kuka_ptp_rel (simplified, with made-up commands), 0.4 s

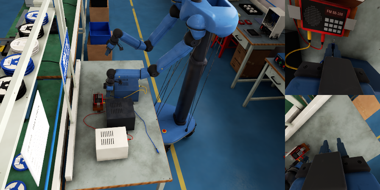R joints -15 32 95 -16 -109 36, 639 -130 269, 34 -19 -92, -49 -87 0, 30. L joints -6 33 56 -1 -81 6, 653 164 58, 13 0 -99, 0 -100 0, 8. Torso joints 722. Base. Camera 690 1509 1352, -17 -71 -69, -98 15 9

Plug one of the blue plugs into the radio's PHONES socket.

R: PTP_REL {A1 0.02, A2 0.02, A3 -0.08, A4 0.02, A5 0.04, A6 0.00}
L: PTP_REL {A1 -0.43, A2 1.76, A3 -3.73, A4 -0.07, A5 1.95, A6 0.47}
L: GRIP(0.1)
